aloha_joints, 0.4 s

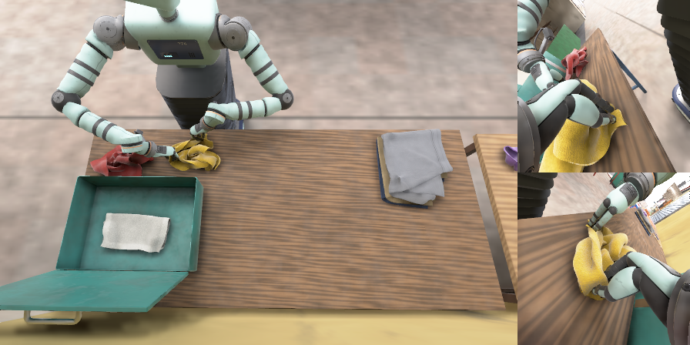R joints 75 51 -73 100 113 -57 -26, 476 -53 23, 5 0 -100, -11 99 -1, 0, tips 13 29 105, 18 42 105, 3 42 105. L joints 43 47 -47 128 81 -79 21, 371 60 16, -1 0 -100, -26 97 0, 3, tips 12 -27 106, 18 -43 106, 3 -42 105. Torso joints 183. Base. Camera 930 335 1135, -33 -1 -94, -1 100 -1
[0.757, 0.825, -0.812, 2.238, 1.411, -1.379, 0.363, 0.03, 0.012, -0.027, 0.106, 0.018, -0.043, 0.106, 0.003, -0.042, 0.105, 1.316, 0.884, -1.268, 1.738, 1.976, -1.001, -0.460, 0.00, 0.013, 0.029, 0.105, 0.018, 0.042, 0.105, 0.003, 0.042, 0.105, 0.183, 0.000, 0.000, 0.000]

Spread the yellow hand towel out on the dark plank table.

[0.757, 0.826, -0.812, 2.237, 1.412, -1.377, 0.360, 0.00, 0.017, -0.067, 0.085, 0.015, -0.018, 0.092, 0.004, -0.031, 0.098, 1.321, 0.889, -1.266, 1.745, 1.975, -1.002, -0.454, 0.00, 0.017, 0.064, 0.085, 0.015, 0.018, 0.091, 0.004, 0.030, 0.098, 0.183, 0.000, 0.000, 0.000]
